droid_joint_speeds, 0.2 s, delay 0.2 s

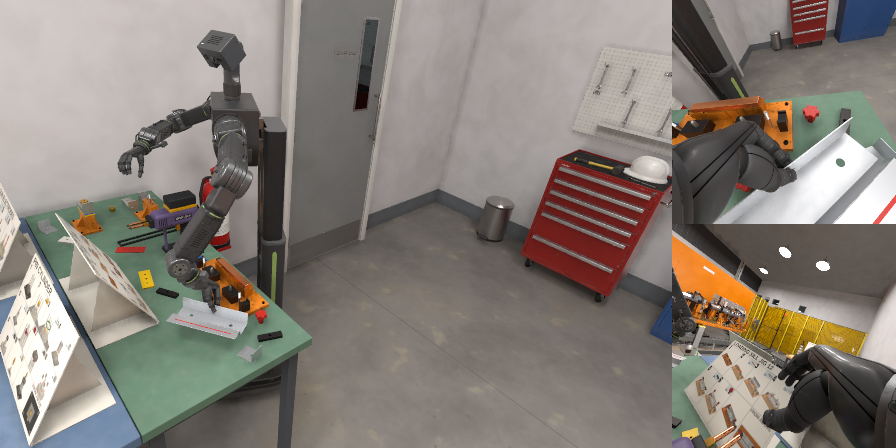R joints 55 44 -74 123 50 -23 36, 422 50 339, 1 63 -78, 56 64 52, 40, tips 13 13 105, 18 66 106, 4 66 105, -10 66 102, -23 68 91. L joints -11 90 -44 84 -81 65 51, 154 591 102, -16 44 -88, 60 75 27, 0, tips 12 -34 104, 16 -45 106, 3 -44 104, -11 -42 103, -23 -40 92. Torso joints 931. Base. Camera 150 1645 1009, -29 -83 -49, -96 27 10

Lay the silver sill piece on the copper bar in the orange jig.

[0.00, 0.00, 0.00, 0.00, 0.00, 0.00, 0.00, 0.51, 0.000, 0.000, 0.000, 0.000, 0.000, 0.000, 0.000, 0.000, 0.000, 0.000, 0.000, 0.000, 0.000, 0.000, 0.000, -0.04, 0.14, -0.11, 0.06, 0.67, -0.16, 0.49, 1.00, 0.000, 0.000, 0.000, 0.000, 0.000, 0.000, 0.000, 0.000, 0.000, 0.000, 0.000, 0.000, 0.000, 0.000, 0.000, 0.000, 0.000, 0.000, 0.00]
